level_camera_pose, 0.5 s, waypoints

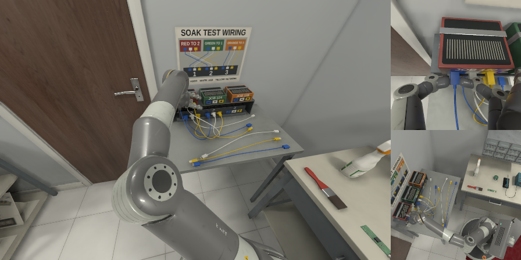R -86 418 673, -5 78 63, 99 -5 14, 17, tips 0 -24 157, 30 125 156, 0 17 159, -30 123 159. Base. Head 17 41. Camera 558, 1 67 74, 100 -1 0
R478605418495578563599495514017t500500500i500500500m500500500r500500500 B500500500 E500500

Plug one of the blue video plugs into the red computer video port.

R479605418496578563599495513028t500498501m500509501r500501500
